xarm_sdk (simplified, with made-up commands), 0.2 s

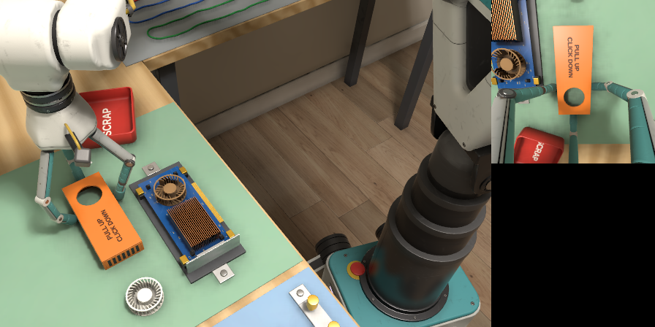R 590 -95 14, 0 0 -100, 98 -22 0, 67, tips 0 -40 198, 37 22 199, -31 19 198. Camera 488 399 630, -18 -61 -77, -96 27 0
arm.set_servo_cartesian([590.1, -95.0, 13.6, 179.9, 0.0, 77.2])
arm.set_gripper_position(324)
arm.move_thumb(0.0, -39.9, 198.0)
arm.move_index(37.2, 22.0, 199.2)
arm.move_middle(-30.8, 18.8, 198.2)

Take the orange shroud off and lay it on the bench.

arm.set_servo_cartesian([590.2, -95.1, 13.8, 179.9, 0.0, 77.2])
arm.set_gripper_position(404)
arm.move_thumb(0.0, -47.4, 198.3)
arm.move_index(42.8, 25.0, 199.3)
arm.move_middle(-40.4, 23.8, 198.4)
